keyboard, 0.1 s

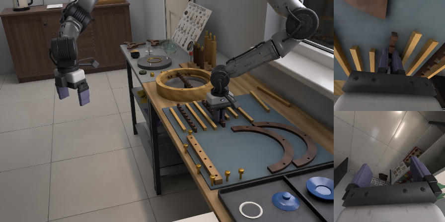R -341 471 1024, 0 100 0, 83 0 -56, 94. L 182 639 1153, 0 100 0, -96 0 -27, 9. Base. Camera 669, -2 46 89, 100 4 0

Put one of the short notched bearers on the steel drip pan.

L> r12 w1 x9
